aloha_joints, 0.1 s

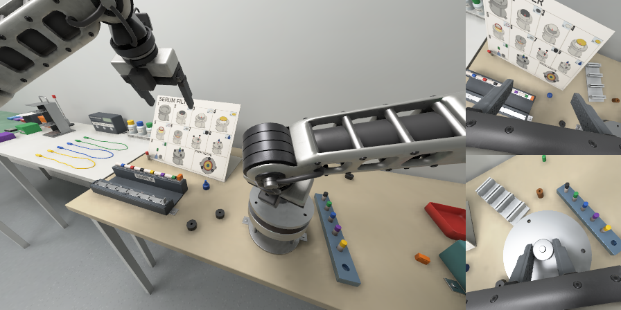R joints 111 7 -100 111 -104 94 121, 412 4 138, 56 -18 -81, -30 -95 0, 31. L joints 119 62 -80 108 -96 101 -127, 461 312 316, 56 12 -82, 18 -98 -2, 97. Torso joints 311. Base. Head 19 32. Camera 124 29 406, 81 27 -52, 32 -95 0
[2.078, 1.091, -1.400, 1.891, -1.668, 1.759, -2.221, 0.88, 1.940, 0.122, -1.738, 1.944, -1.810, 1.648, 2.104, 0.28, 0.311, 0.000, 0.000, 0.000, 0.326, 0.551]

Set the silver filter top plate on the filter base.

[2.076, 1.089, -1.401, 1.885, -1.669, 1.757, -2.224, 0.88, 1.918, 0.113, -1.760, 1.943, -1.829, 1.635, 2.116, 0.19, 0.310, 0.000, 0.000, 0.000, 0.326, 0.551]
